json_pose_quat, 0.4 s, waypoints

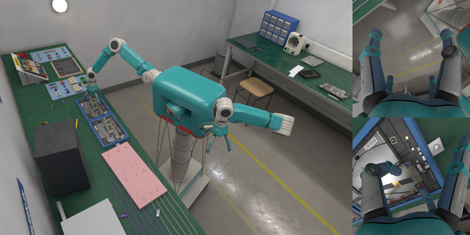R 218 -717 25, 14 -3 -99, -98 13 -15, 49, tips 0 -32 112, 95 0 110, 0 31 114, -94 0 110. L 271 341 338, 0 0 -100, 0 -100 0, 126, tips 0 73 123, 73 0 123, 0 -73 123, -73 0 123. Base. Camera 1041 605 1181, -62 -41 -67, -60 80 7
{"right": {"position": [0.218, -0.717, 0.025], "rotation": [0.045, -0.657, 0.750, -0.059], "gripper": 0.049, "thumb": [0.000, -0.032, 0.112], "index": [0.095, 0.000, 0.110], "middle": [0.000, 0.031, 0.114], "ring": [-0.094, 0.000, 0.110]}, "left": {"position": [0.271, 0.341, 0.338], "rotation": [0.000, 1.000, 0.000, -0.001], "gripper": 0.126, "thumb": [0.000, 0.073, 0.123], "index": [0.073, 0.000, 0.123], "middle": [0.000, -0.073, 0.123], "ring": [-0.073, 0.000, 0.123]}, "base": [0.000, 0.000, 0.000]}

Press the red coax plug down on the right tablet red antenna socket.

{"right": {"position": [0.228, -0.678, 0.040], "rotation": [0.027, -0.429, 0.901, -0.055], "gripper": 0.053, "thumb": [0.000, -0.031, 0.112], "index": [0.096, 0.000, 0.109], "middle": [0.000, 0.034, 0.113], "ring": [-0.096, 0.000, 0.109]}, "left": {"position": [0.271, 0.341, 0.339]}}
